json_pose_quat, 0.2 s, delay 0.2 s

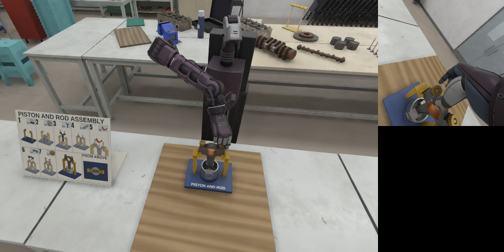R 475 73 234, 0 0 -100, 83 56 0, 20, tips 13 17 104, 13 62 106, 6 36 63, -8 34 55, -18 32 50. Base. Camera 998 111 789, -70 -23 -68, -30 95 0
{"arm": {"position": [0.475, 0.073, 0.234], "rotation": [0.001, 0.467, 0.884, -0.001], "gripper": 0.020, "thumb": [0.013, 0.017, 0.104], "index": [0.013, 0.062, 0.106], "middle": [0.006, 0.036, 0.063], "ring": [-0.008, 0.034, 0.055], "little": [-0.018, 0.032, 0.050]}, "base": [0.000, 0.000, 0.000]}

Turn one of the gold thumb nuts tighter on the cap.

{"arm": {"position": [0.475, 0.072, 0.249], "index": [0.013, 0.063, 0.106], "middle": [0.005, 0.036, 0.063]}}
